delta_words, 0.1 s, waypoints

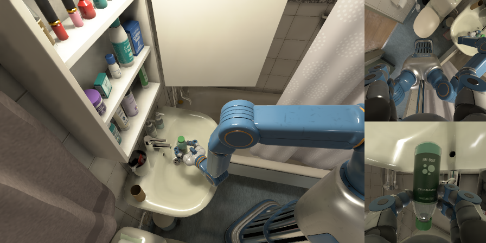R -25 762 405, -57 36 74, -79 2 -62, 38, tips 0 -31 115, 15 28 117, -15 31 117. L 283 129 -64, 0 100 0, -53 0 85, 115, tips 0 72 116, 15 -71 117, -15 -71 117. Camera 1731, -4 81 59, 100 5 0

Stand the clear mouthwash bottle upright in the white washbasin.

R left 9 down 59 away 1 ccw 1 close 14t500510496i500491497m500490497 L right 1
